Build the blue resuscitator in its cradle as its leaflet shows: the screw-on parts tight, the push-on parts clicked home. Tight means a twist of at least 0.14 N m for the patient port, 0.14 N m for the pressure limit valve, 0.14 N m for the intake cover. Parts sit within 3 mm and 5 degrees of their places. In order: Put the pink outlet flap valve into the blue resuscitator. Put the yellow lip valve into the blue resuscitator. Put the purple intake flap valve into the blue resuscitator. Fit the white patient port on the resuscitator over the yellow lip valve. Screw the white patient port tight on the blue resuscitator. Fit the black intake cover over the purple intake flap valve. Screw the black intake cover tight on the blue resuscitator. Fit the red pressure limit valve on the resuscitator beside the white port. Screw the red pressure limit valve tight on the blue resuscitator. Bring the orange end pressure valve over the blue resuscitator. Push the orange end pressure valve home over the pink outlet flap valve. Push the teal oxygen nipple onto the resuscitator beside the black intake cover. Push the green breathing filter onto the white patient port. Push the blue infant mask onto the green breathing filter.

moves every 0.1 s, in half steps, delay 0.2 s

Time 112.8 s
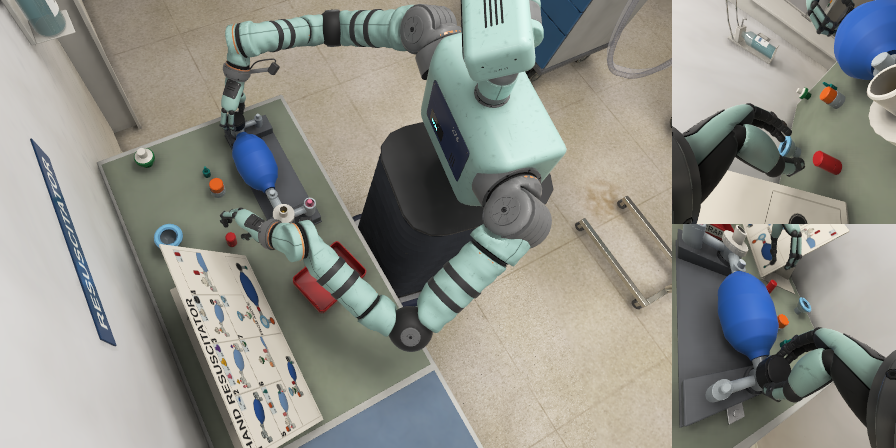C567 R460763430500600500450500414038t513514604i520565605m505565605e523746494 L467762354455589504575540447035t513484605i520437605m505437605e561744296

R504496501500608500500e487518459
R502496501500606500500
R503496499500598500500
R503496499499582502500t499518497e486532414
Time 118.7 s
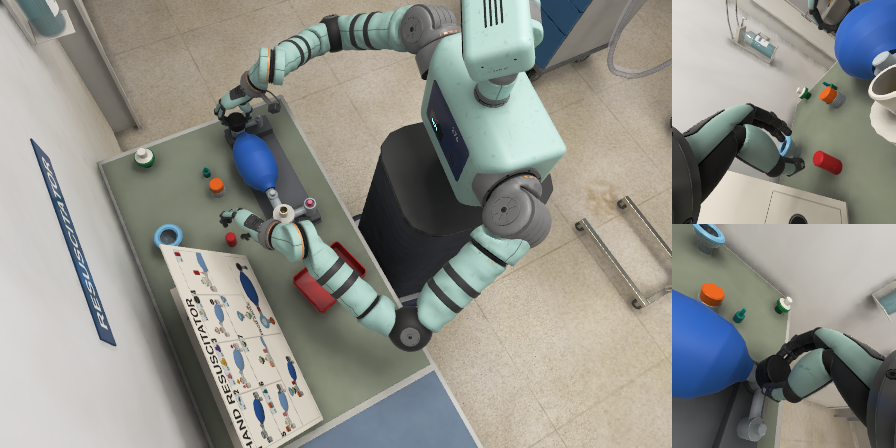C567 R460764430500600500400500497038t514513604i521564605m506565605e521749489 L467762354455589504575540447035t513484605i520437605m505437605e561744296

hold
hold
hold
R504496501500502500500t501514498i499492499m500491498
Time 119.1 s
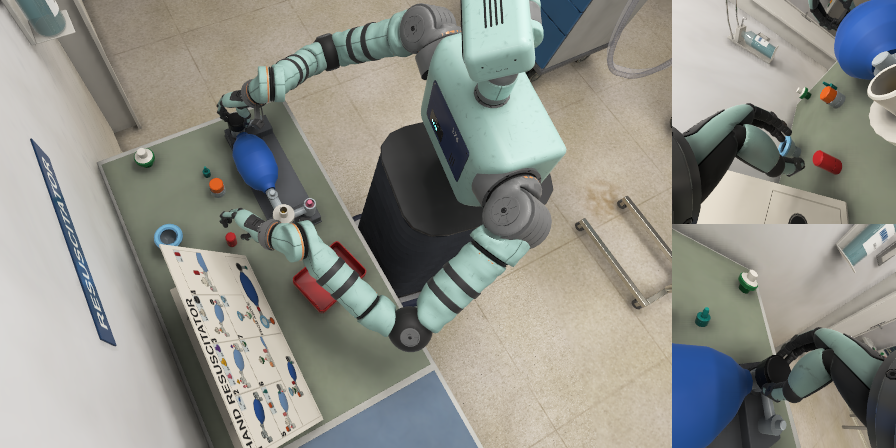C567 R460764430499600500407499536038t514513604i521564605m505564605e519752479 L467762354455589504575540447035t513484605i520437605m505437605e561744296

R504496501500506500500t500505500i500497500m500497500
Rt500499500i500501500m500501500
R502496501500496500500t500499500i500501500m500501500
R502496501500468500500t500498500i500502500m500502500
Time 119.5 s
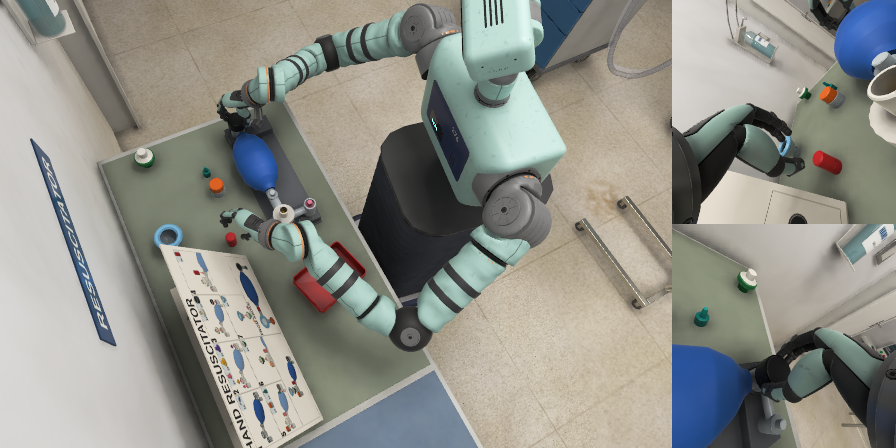C567 R460764430499600500407499538039t514513604i521564605m506565606e519753478 L467762354455589504575540447035t513484605i520437605m505437605e561744296

R504496501500436500500t500498500i500502500m500502500
R504496501501412498500t499495500i500506500m500506500e519472573
R502496501500398500500i499506500
R503494499498392499500t499497500i499505500
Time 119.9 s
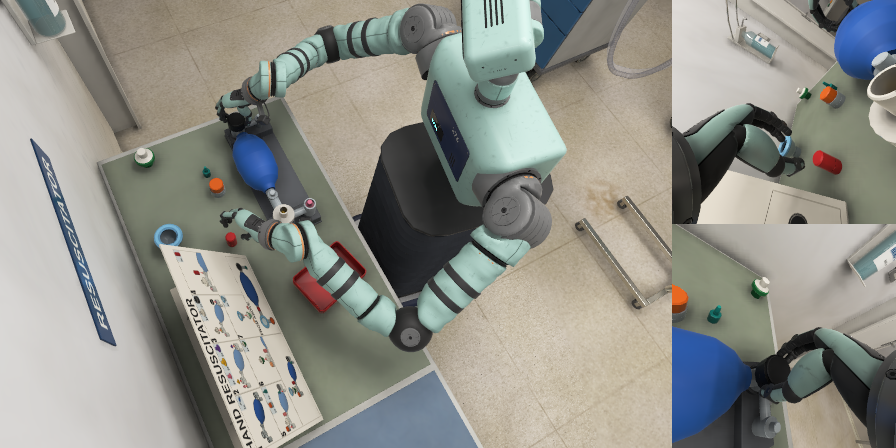C567 R461764430500600500400500506045t514510605i521567605m506567606e521748490 L467762354455589504575540447035t513484605i520437605m505437605e561744296

R502494501498390499500i499502500e510482531
R502494501498390499500
R501494498498390499500e480486491
R501494498498392499500
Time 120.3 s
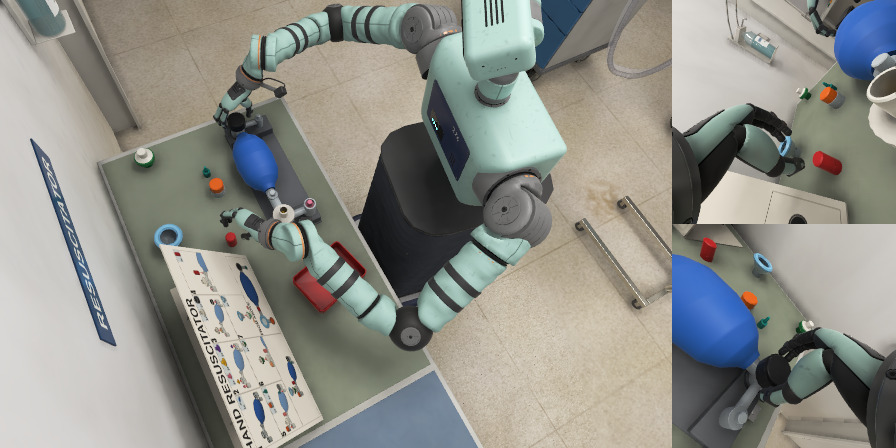C567 R461764430501600501427501432053t513506605i520572605m506572606e523743498 L467762354455589504575540447035t513484605i520437605m505437605e561744296

R503496499498392499500
R503494499499392502500e446472449
R503494499499394502500
R503494499500404500500
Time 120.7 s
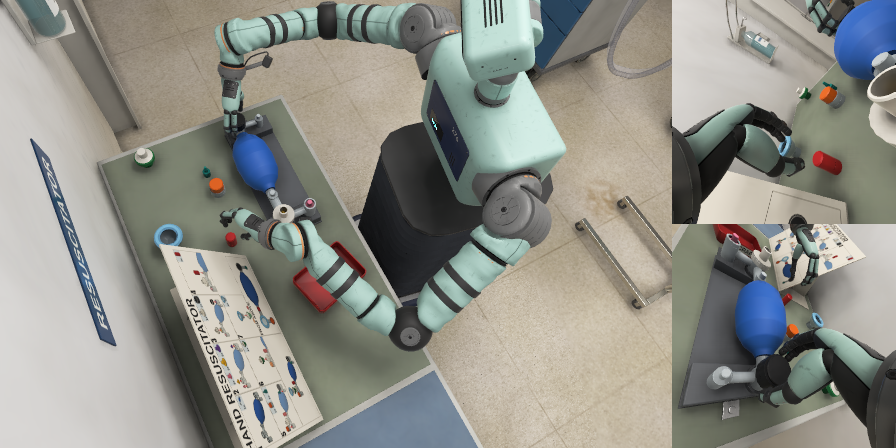C567 R461764430501600501490501400053t513506605i520572605m506572606e517740493 L467762354455589504575540447035t513484605i520437605m505437605e561744296

R503494499500422500500
R503496499500456500500
hold
R504496499
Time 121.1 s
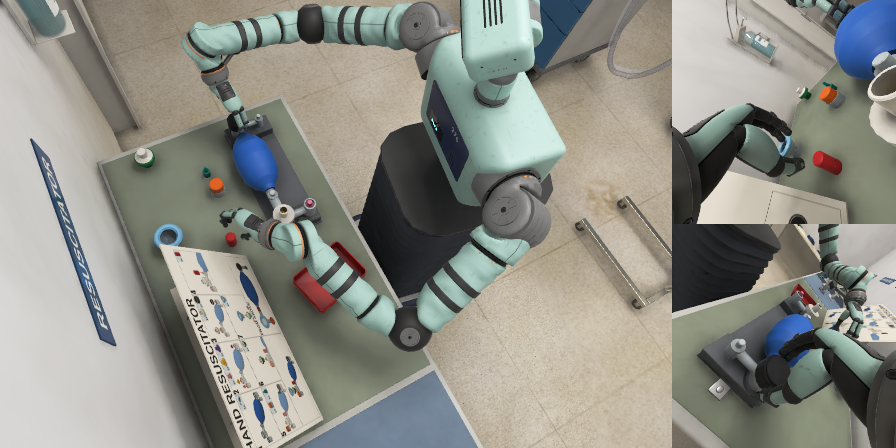C567 R460763430500600500561500421053t513506605i520572605m506572606e506731481 L467762354455589504575540447035t513484605i520437605m505437605e561744296

hold
Rt499503500i500497500m500497500
R503500499t499505500i500495500m500495500
Ri500495500m500495500
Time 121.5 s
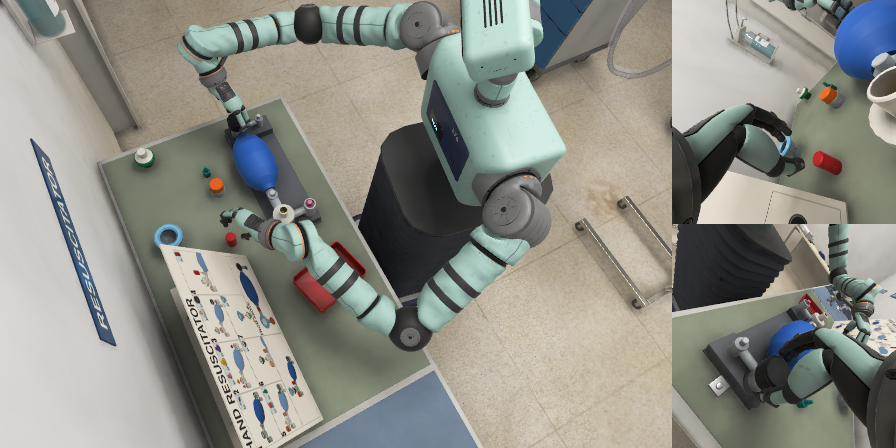C567 R461763430500600500563500422053t513506605i520572605m506572606e506731481 L467762354455589504575540447035t513484605i520437605m505437605e561744296

R503498499t500505500i500495500m500494500
R503498499t500504500i500495500m500494500
Rt500504500i500495500m500494500
R503496499502504501500t500499500i500498500m500499499
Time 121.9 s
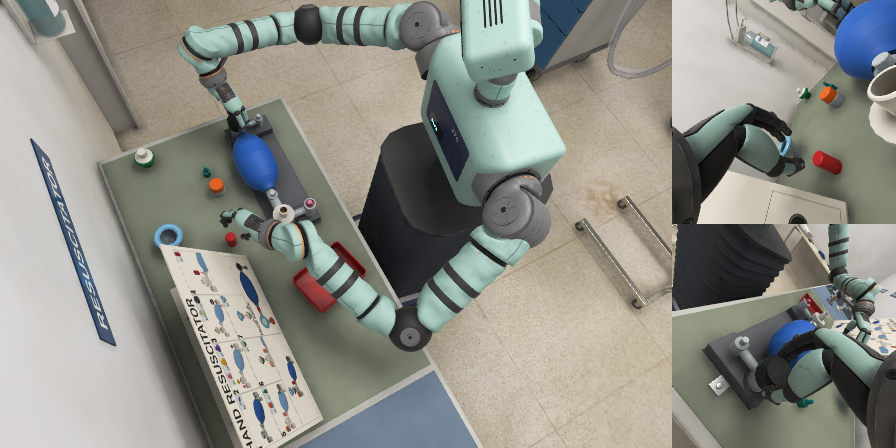C567 R461763430500600500563500422044t512511605i520567605m506567606e506731481 L467762354455589504575540447035t513484605i520437605m505437605e561744296

R503498499502530501500t501507499i500498499m500496498
R502498501500562500500t501515498i499495499m499493498e532532530
R504496501499586502500t502521496i499492499m499491498
R504496501499602502500
